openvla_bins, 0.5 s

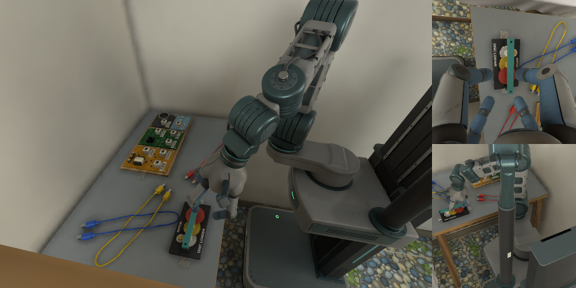R -18 149 521, -33 74 59, -56 -66 51, 59, tips 0 -39 157, 39 0 157, 0 39 157, -39 0 158. Base. Camera 596, 3 -74 -67

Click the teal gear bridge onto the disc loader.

168 109 124 117 82 179 93 128 128 128 128 128 128 128 128 128 128 128 128 128 128 128
